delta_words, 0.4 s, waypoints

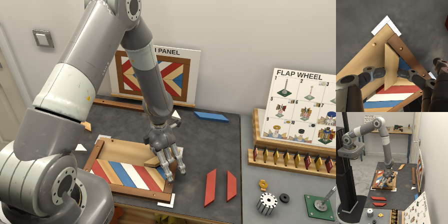R -6 897 679, 4 100 -6, 57 -8 -82, 27, tips 0 -28 158, 30 110 167, 0 22 160, -30 114 166. Base. Camera 1794, 2 69 73, 100 -3 0

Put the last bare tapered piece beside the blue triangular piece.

R right 1 down 16 near 1 tipaway 0 close 15t500502499i500500500m500497499r500500500 B500500500
